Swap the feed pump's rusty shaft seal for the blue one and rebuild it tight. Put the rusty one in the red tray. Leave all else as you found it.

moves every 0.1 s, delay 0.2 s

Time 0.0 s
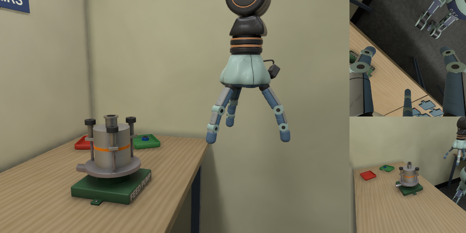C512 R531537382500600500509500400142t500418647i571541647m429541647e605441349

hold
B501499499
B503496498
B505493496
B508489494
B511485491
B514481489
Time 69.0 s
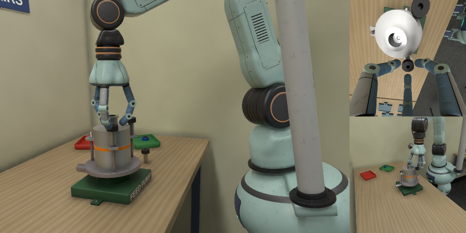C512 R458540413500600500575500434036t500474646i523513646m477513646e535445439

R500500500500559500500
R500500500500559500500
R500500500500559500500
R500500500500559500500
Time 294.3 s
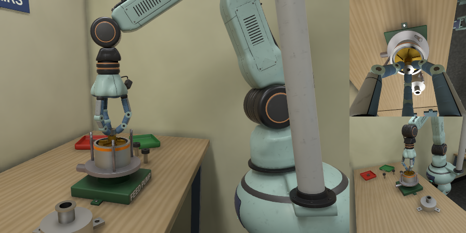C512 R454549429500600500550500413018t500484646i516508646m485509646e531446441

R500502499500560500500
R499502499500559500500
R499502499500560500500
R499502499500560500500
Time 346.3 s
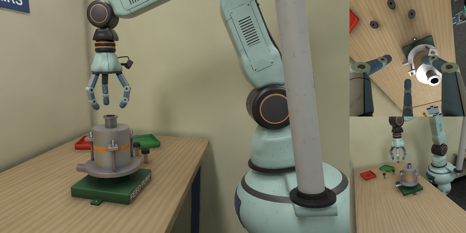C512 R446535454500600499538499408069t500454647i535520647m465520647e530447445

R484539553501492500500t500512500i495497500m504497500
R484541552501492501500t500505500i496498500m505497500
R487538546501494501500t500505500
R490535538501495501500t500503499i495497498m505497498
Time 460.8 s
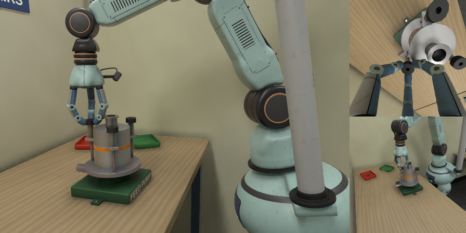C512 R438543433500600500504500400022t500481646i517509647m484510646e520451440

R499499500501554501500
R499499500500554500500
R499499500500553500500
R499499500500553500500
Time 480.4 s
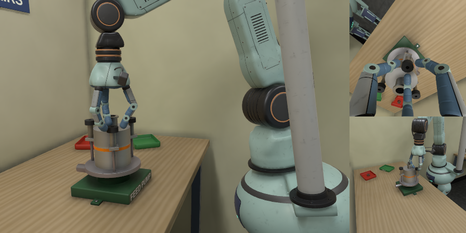C512 R458541412500600500400500490037t500473647i523514647m478513647e535445439

R500502500500493500500t500505500i495497500m504497500
Rt500505500i495497500m504497500
Rt500505500i495497500m504497500
R500500500500500500500t500501499i498499499m501499499
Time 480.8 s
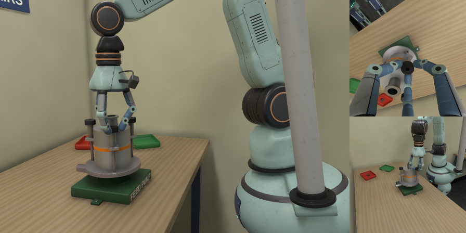C512 R458543413500600500405500468027t500478647i519511647m481511647e534445439

Rt500509496i488493494m511493494
Rt500517491i479488486m521487487
R500500500500502500500t500521489i474485482m526484483
R500500500500507500500
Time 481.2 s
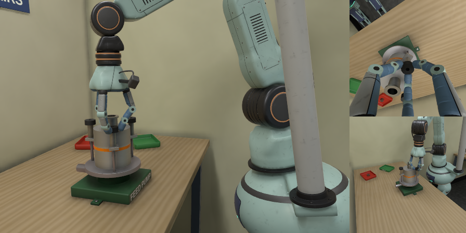C512 R458543413500600500405500468023t500480646i517510647m483510646e534445439

R500499500500517500500
R500499500500532500500
R500499499500543500500m523484484
R500499498500548500500i471489483m520483485
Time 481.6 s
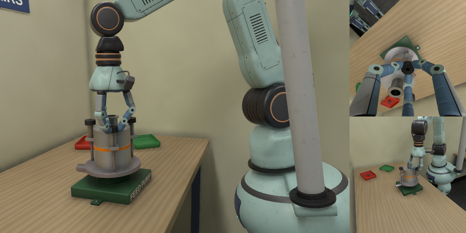C512 R458543413500600500401500487022t500481646i518508646m485511646e534445439

R500499498500546501500i469492482m517480485
R500499500500533501500i470497484m516476485
R500499500500519500500i470500485m514473485
Ri469503485m511470485
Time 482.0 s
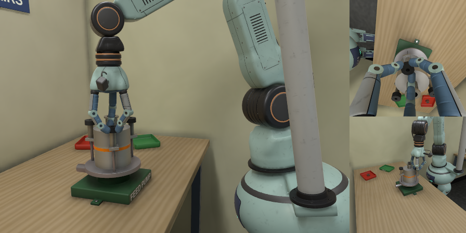C512 R459543412500600500413500549021t500482645i518500645m491517645e534445439

Rt501519490i468504485m510468485
Rt501519490i468506485m510467484
Rt501519490i468507485m509466484
Rt501513494i478501490m510477489
Rt500503499i495501499m502495499
Rt500499500i501501500m499501500
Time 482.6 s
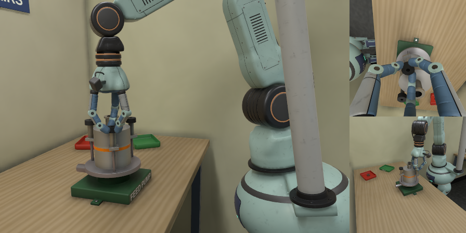C512 R459543412500600500418500558021t500482645i519499645m492517645e534445439

Rt500497500i503502500m496501500
Rt500497500i502503500m496501500
hold
R500500501500501500500i501501500m497501500
Rt500501500m496501500
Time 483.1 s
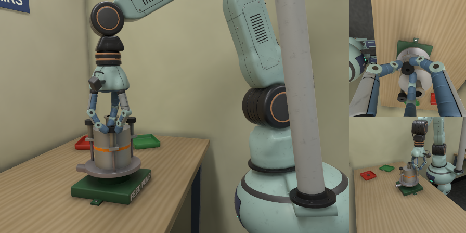C512 R458543412500600500419500559027t500478646i521500645m491519645e534445439

hold
Rm495502501
hold
Rt500500499m494502501
hold
Rm494502501
Rm494502501
Rm493503501
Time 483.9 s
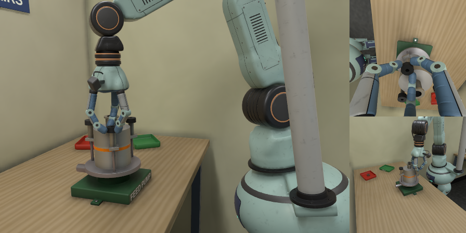C512 R458543412500600501419500559028t500478645i522501645m490519644e534445438

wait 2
Rt500495501i505506501m485504502
R501499502t500494501i504510501m482504502
Ri503510501m477500503
Rt500497501i500507501m477500504
R502499504i500504500m479502503
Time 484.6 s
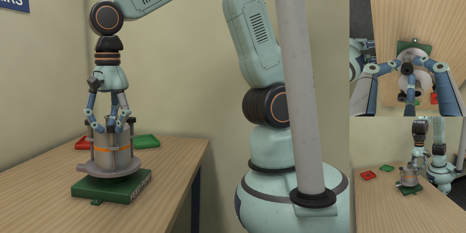C512 R458543412500600501419499559035t500473646i525508646m485518644e534445438

R500495502499500500500m488501501
R500488500m494501501
R500475500m498499501
R500463500m510499500
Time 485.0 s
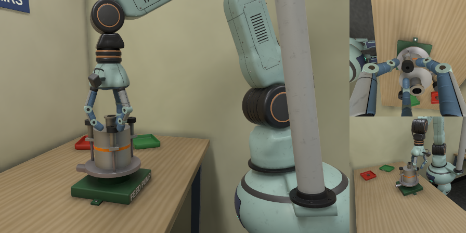C512 R458541413500600500420500560049t500471647i525514646m463516647e535445439

R499454499m513499499
R496453499t500489500i509506501m502504499
R489459497t500486500i512508501m494506499
R485469496i510507500
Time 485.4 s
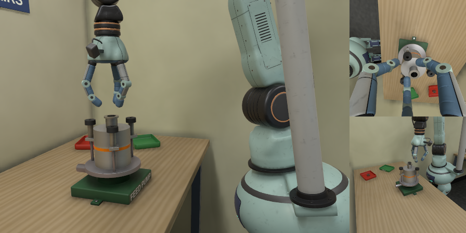C512 R458524412500600500420500559045t500471647i526514646m471516647e539443440

R487483497
R492494498m498501500
R496498499
hold
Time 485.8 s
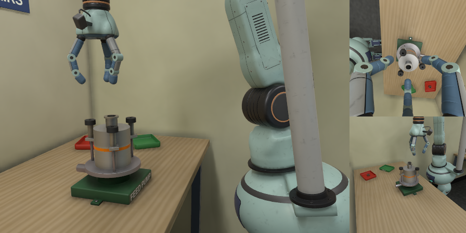C512 R453512411500600500419500559069t500457647i537521647m464521647e536444439

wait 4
R500501501
hold
hold
hold
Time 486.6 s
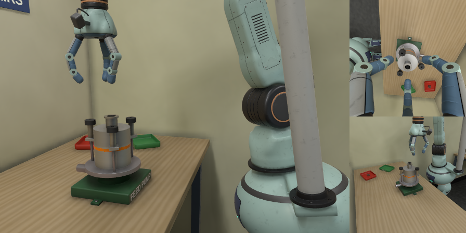C512 R452512411500600500420500559069t500457647i537522646m463521647e535445439

hold
hold
hold
hold
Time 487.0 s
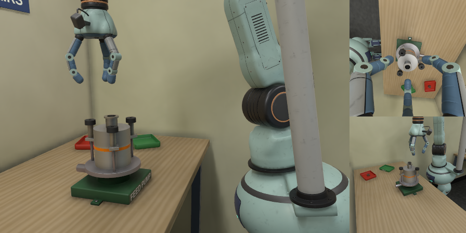C512 R452512411500600500420500559069t500457647i537522646m463521647e535445439

hold
hold
hold
hold
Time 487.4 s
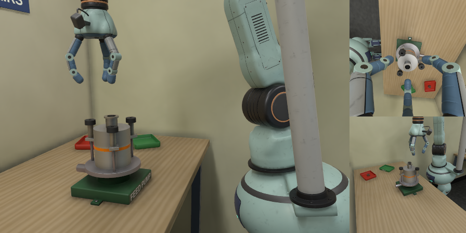C512 R452512411500600500420500559069t500457647i537522646m463521647e535445439

done
